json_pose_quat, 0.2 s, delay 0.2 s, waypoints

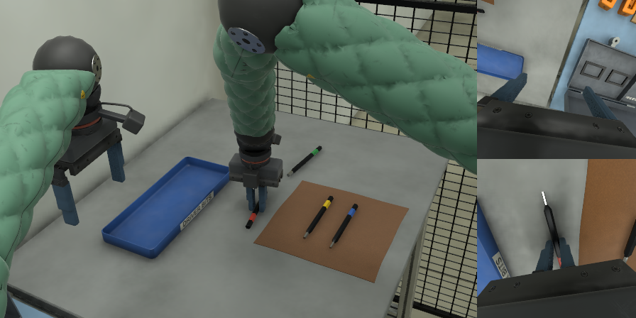R 700 -460 13, 0 0 -100, -100 -9 0, 14. L 803 -70 279, 0 0 -100, 0 100 0, 110. Base. Camera 298 464 766, 37 -77 -53, -91 -41 -4
{"right": {"position": [0.700, -0.460, 0.013], "rotation": [0.002, 0.739, -0.674, 0.000], "gripper": 0.014}, "left": {"position": [0.803, -0.070, 0.279], "rotation": [0.001, 0.000, -1.000, -0.001], "gripper": 0.110}, "base": [0.000, 0.000, 0.000]}

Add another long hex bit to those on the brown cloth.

{"right": {"position": [0.700, -0.460, 0.019], "rotation": [0.002, 0.737, -0.675, 0.002], "gripper": 0.010}, "base": [0.000, 0.001, 0.000]}
